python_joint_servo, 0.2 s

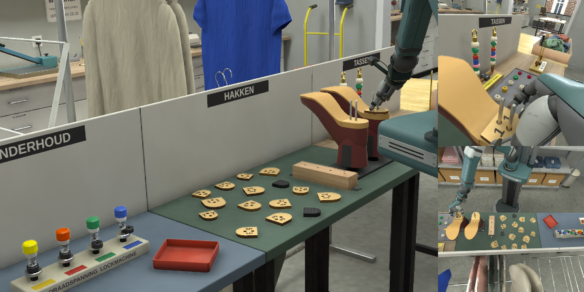R joints 22 43 103 -13 46, 675 -215 1003, 45 29 -85, 54 -84 0, 38, tips 14 10 124, 14 84 125, 6 43 75. Torso joints 738. Base. Camera -924 1005 1440, 89 -36 -28, -39 -92 -4
arm.servo_j([0.389, 0.745, 1.802, -0.230, 0.806])
arm.gripper.move(0.038)
arm.move_thumb(0.014, 0.010, 0.124)
arm.move_index(0.014, 0.084, 0.125)
arm.move_middle(0.006, 0.043, 0.075)
torso.move(0.738)
base.move(0.000, 0.000, 0.000)

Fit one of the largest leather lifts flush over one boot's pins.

arm.servo_j([0.391, 0.668, 1.809, -0.162, 0.805])
arm.gripper.move(0.062)
arm.move_thumb(0.014, -0.004, 0.123)
arm.move_index(0.014, 0.096, 0.124)
arm.move_middle(0.006, 0.044, 0.075)
